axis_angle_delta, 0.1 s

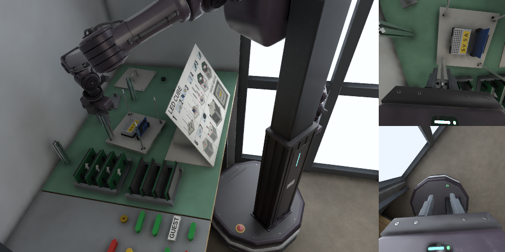R -40 -258 592, 0 0 -100, -100 0 0, 40. L 361 532 941, 0 -1 -100, -87 -50 0, 20. Base. Camera -521 695 1724, 59 -37 -72, -59 -80 -8

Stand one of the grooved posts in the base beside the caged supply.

right position: 0.0 0.0 0.0
left position: 0.0 0.0 -1.2; rotation: 0.26 -0.96 0.13 0.1; gripper: 0.0
base: 0.0 0.0 0.0
